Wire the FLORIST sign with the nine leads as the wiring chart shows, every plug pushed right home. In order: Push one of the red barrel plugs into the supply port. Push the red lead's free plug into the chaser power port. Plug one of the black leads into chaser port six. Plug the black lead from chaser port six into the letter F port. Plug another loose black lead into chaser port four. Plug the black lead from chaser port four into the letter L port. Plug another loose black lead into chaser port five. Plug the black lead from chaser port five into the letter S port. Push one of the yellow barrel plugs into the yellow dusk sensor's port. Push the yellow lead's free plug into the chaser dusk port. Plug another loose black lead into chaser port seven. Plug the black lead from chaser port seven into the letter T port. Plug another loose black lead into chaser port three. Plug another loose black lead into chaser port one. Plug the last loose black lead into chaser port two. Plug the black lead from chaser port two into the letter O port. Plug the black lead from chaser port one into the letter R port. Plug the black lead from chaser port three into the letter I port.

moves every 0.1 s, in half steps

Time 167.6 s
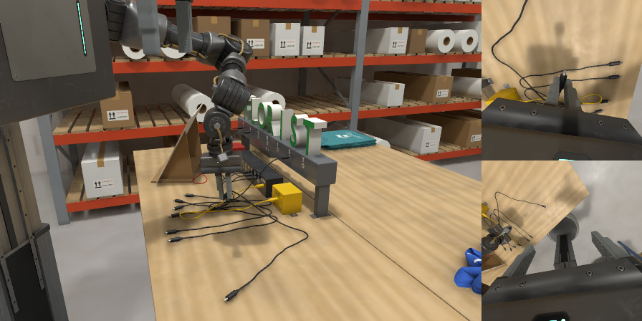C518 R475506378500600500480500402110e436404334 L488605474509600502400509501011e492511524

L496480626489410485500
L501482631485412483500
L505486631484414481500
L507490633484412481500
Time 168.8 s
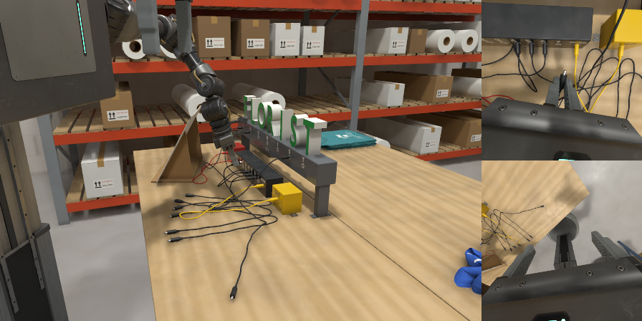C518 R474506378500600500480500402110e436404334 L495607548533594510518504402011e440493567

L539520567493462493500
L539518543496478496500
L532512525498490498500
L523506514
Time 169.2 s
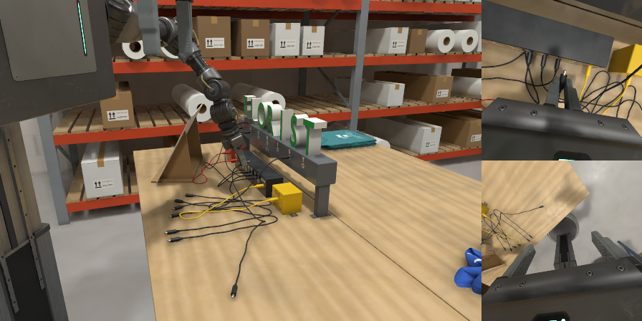C518 R475506378500600500480500402110e436404334 L501610557534594511533500405011e443495566

L512504503
hold
hold
L500498500
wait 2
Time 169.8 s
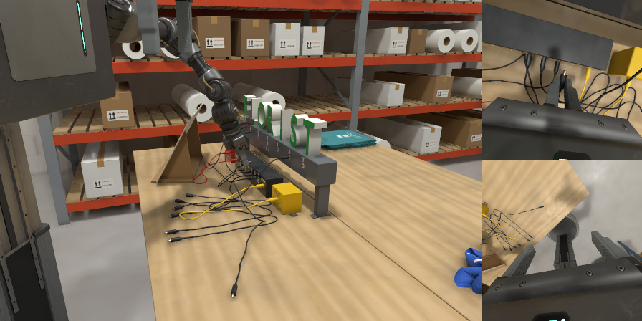C518 R474506378500600500480500402110e436404334 L502611557534593511532500405011e444496566

L500506498500500504500
L502516494497500508500
L507532489495500516500
L509544485492500523500
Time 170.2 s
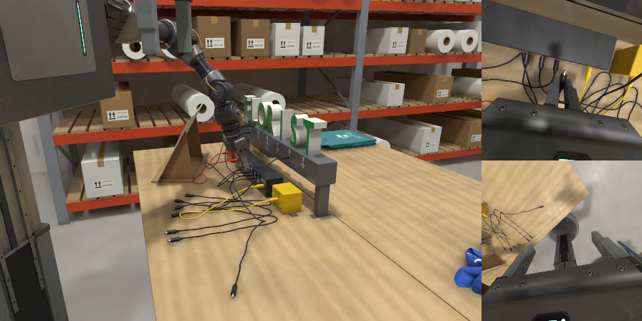C518 R474506378500600500480500402110e436404334 L503614556529595509532500405011e447498564

L513552485492500527500
L513552485492500527500
L513544489494500522500
L513534493497500516500
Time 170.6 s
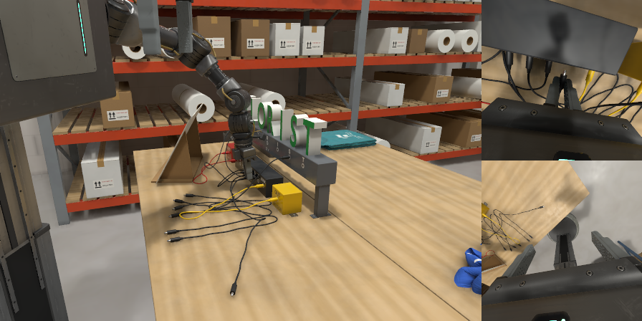C518 R475506378500600500480500402110e436404334 L506624553512599504532500405011e458507558

L512524499
L512516503
L514508505
L518502505
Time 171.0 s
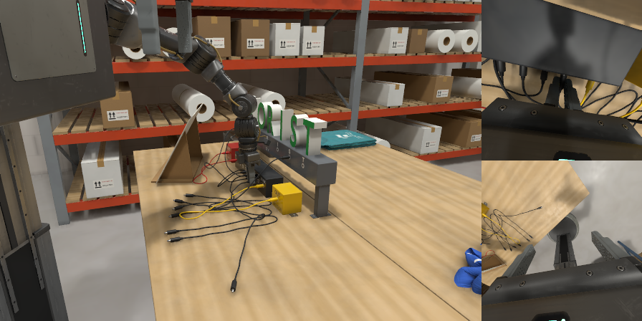C518 R474506378500600500480500402110e436404334 L508628553508600503533500405011e462511554

L520498506
L521498510
L523500512
L525500512
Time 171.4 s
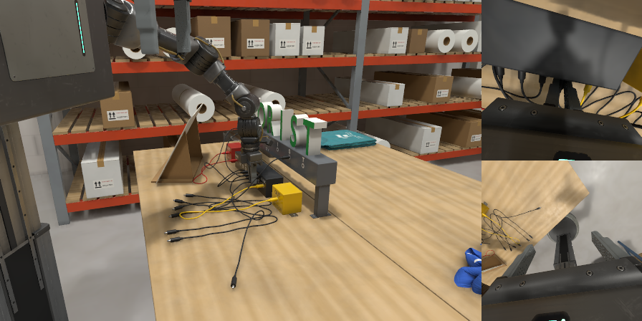C518 R474506378500600500480500402110e436404334 L509627553507600502532500405011e464512553

L527500512
L523500510502500496500
hold
hold
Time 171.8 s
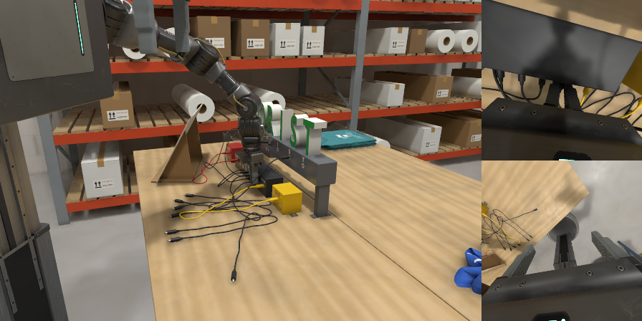C518 R473506378500600500480500402110e436404334 L510627554506600502532500405011e465512552

hold
hold
hold
hold
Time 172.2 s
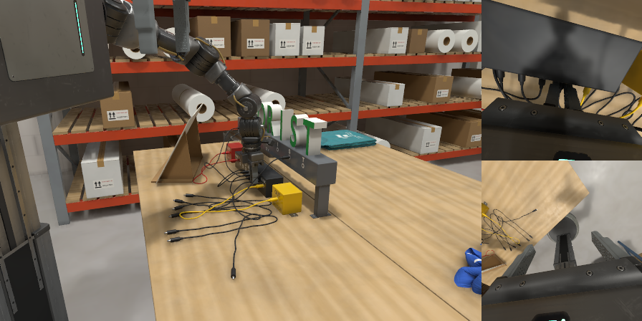C518 R474506378500600500480500402110e436404334 L510627554506600502532500405011e465512552

L513500507
L508500505502498494512
L506500502
L504500504
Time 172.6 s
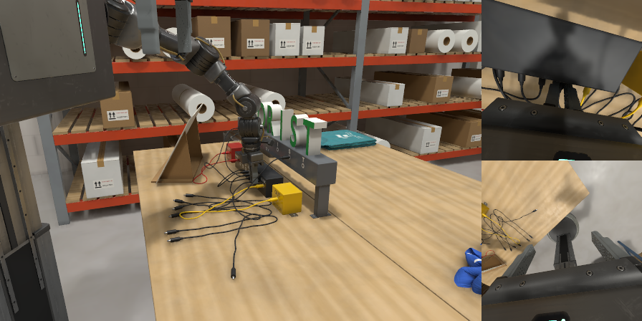C518 R474506378500600500480500402110e436404334 L511627554508600503532500405018e464512553

L506500504500500496500
hold
hold
L498498498
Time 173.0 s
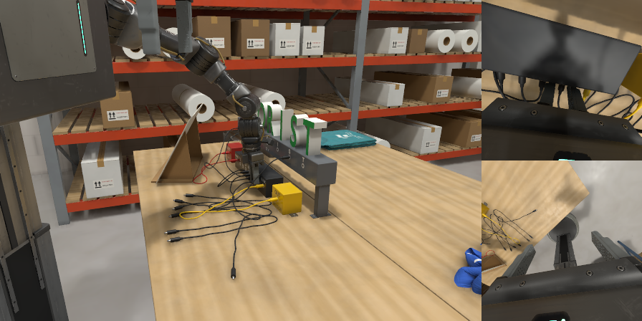C518 R474506378500600500480500402110e436404334 L511627554509600503532500405023e464512553

hold
hold
hold
L498494500
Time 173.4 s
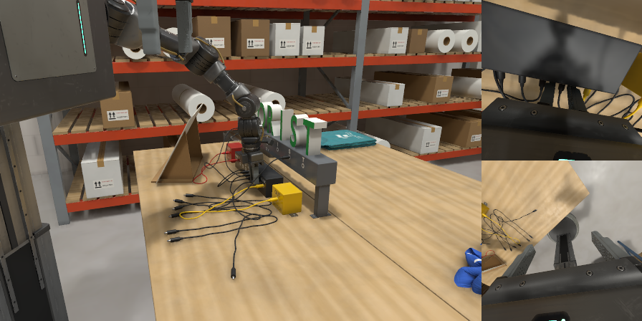C518 R475506378500600500480500402110e436404334 L511627554509600503532500405023e464512553

L494486500
L486470495
L475456490
L461442481500502500500
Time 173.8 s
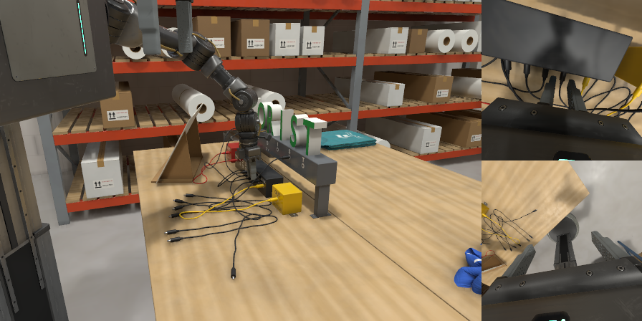C518 R475506378500600500480500402110e436404334 L507621553509600503532500405023e460508556

L448434470500506500500
L438430451498512502500
L429432434496520502500
L427436416496526502500
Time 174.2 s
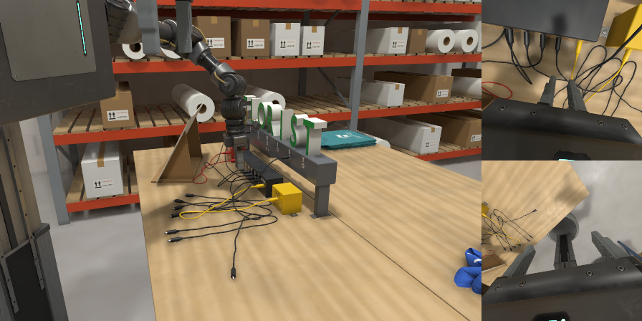C518 R474506378500600500480500402110e436404334 L497609545509600502525500403023e450498563

L430442404496530502500
L445452393494538501500
L461464386492544501500
L482478378492550501500e544512484
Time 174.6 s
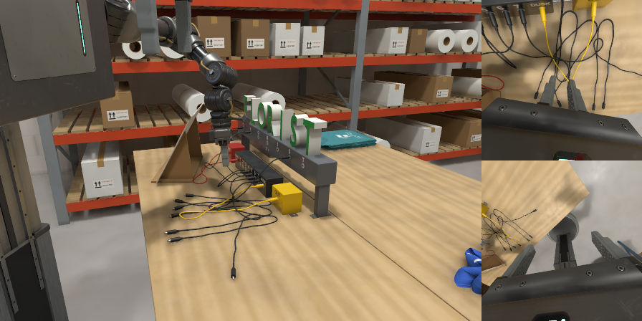C518 R474506378500600500480500402110e436404334 L485599522508600496497496400023e446495565

L501488370492556499500
L515494365490562497500
L520498361490564497500
L522500361490564495500
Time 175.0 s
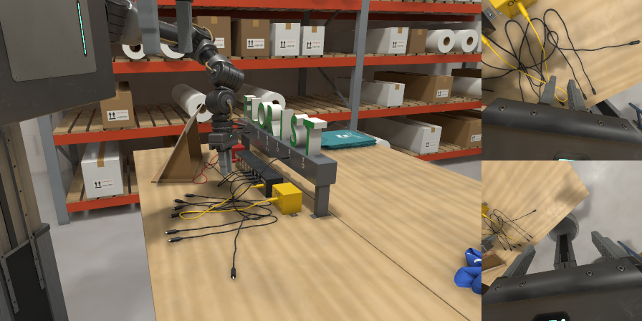C518 R475506378500600500480500402110e436404334 L488598495506599486456491411023e461501557

L524500361491564491500
L524498361489562489500
L524498361489562489500e583530419
L521502363489560489500e580526412
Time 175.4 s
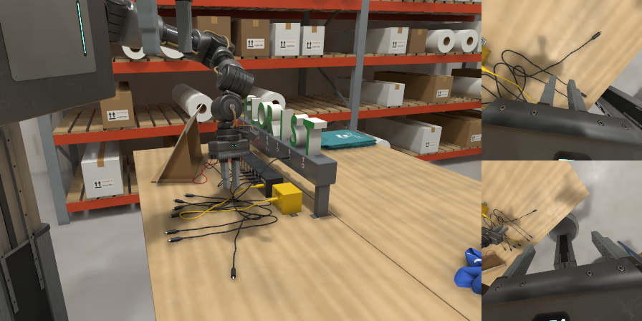C518 R474506378500600500480500402110e436404334 L493597468505597477422490438023e478508543

L519508367489558487500
L515526373489554487500
L512544383491550487500
L504566398491542487500
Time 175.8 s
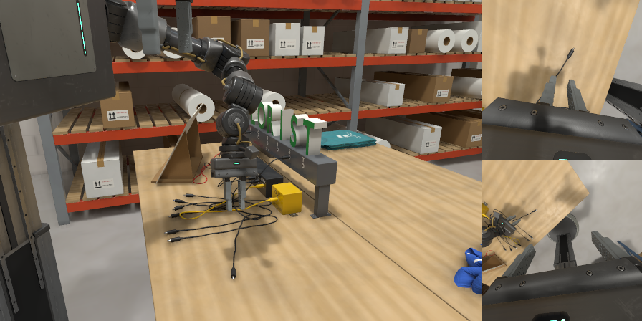C518 R474506378500600500480500402110e436404334 L496604443503595469405494471023e490516525

L499582410491536487500
L496586429493528489500e503562440
L496578448495520492500
L499558468497512494500
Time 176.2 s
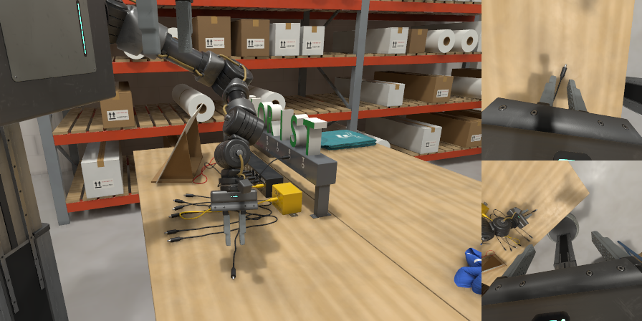C518 R475506378500600500480500402110e436404334 L495620430503594465401499489023e492528512

L499538486
L500518498500502498500
L500508502
hold
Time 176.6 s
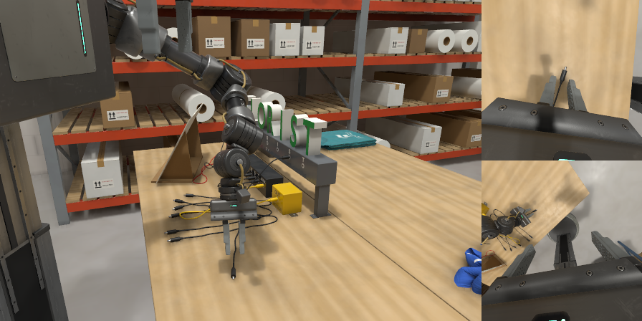C518 R474506378500600500480500402110e436404334 L495623429503593465400500491023e491531510

hold
hold
L498506498
L496512496500502500500
L495522494500506500500
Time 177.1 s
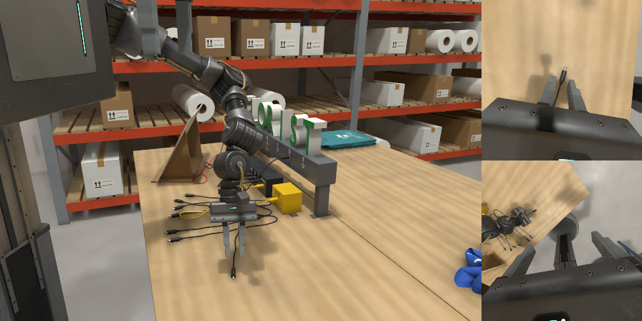C518 R474506378500600500480500402110e436404334 L495625428503593465400500492023e491532510

L495530492498508500500
L495538492498508500500
L495538494500506500500
L498532496500504500500
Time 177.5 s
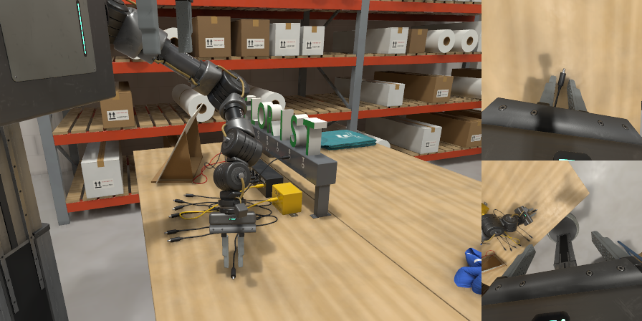C518 R474506378500600500480500402110e436404334 L494632427501593464400500496023e489536507

L498526498
L500518498
L500510500
hold
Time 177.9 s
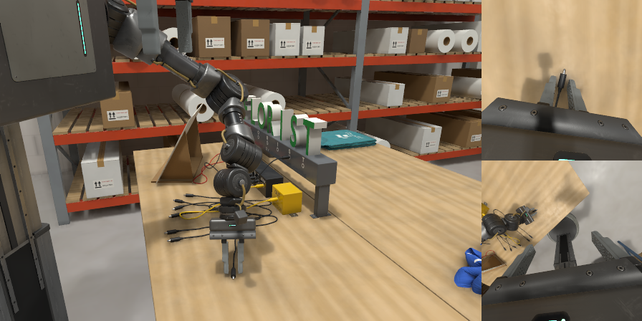C518 R474506378500600500480500402110e436404334 L494635427501593464400500497023e488538506

L500502500
hold
L500500500500500500477
hold
hold
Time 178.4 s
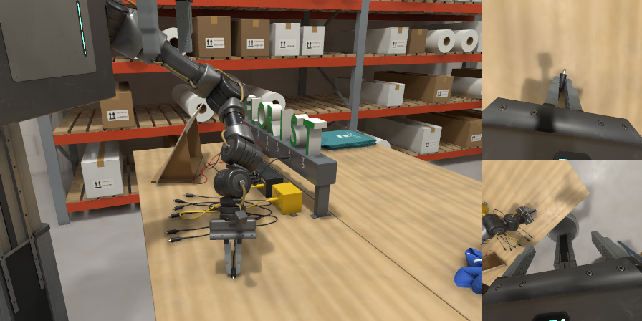C518 R474506378500600500480500402110e436404334 L494635427501593464400500497011e488538506

hold
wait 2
L500494500
L500486500
L500468500
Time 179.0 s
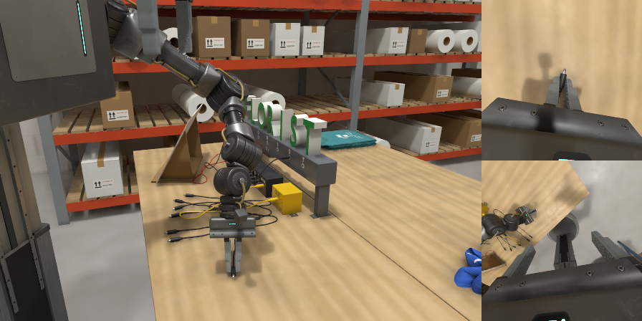C518 R474506378500600500480500402110e436404334 L494634427501593464400500497011e488538506

L500454502e515470509
L503438510502494502500
L510430525504486504500
L520426548508472505500
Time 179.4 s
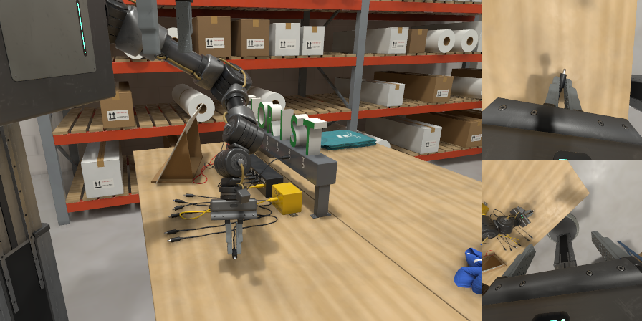C518 R474506378500600500480500402110e436404334 L495621430502594465400499490011e491531510

L528430571509458507500
L536440593511444507500
L543446608513436507500
L547448614513432507500e487444563
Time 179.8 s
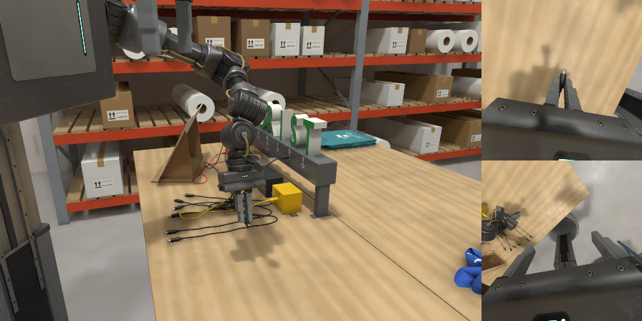C518 R474506378500600500480500402110e436404334 L502609449510596475411497454011e490521522

L549448616512428505500e483442563
L549448616510428501500e479442562
L547448614508428499500
L546448618506428497500
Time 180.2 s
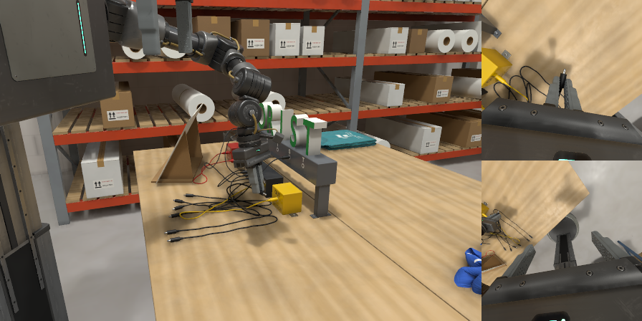C518 R474506378500600500480500402110e436404334 L512599472518598488444500417011e486510534

L547446616504428494500
L547446616503428492500
L547446614503428490500
L547448614501430488500
